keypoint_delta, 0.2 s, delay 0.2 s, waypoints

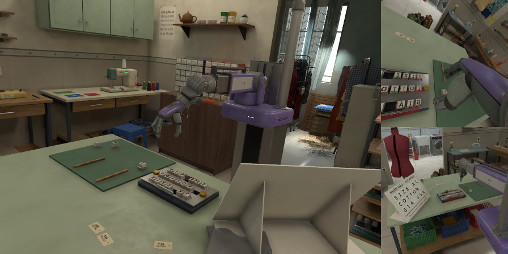R -67 318 999, 0 100 -1, -95 0 -32, 60, tips 15 10 122, 24 85 123, 7 85 123, -9 32 78, -18 32 70. Base. Camera 518, 2 27 96, 100 -8 0

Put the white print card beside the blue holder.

R546514517505500501495500503t500500500i500500500m500500500r500500499l500500501
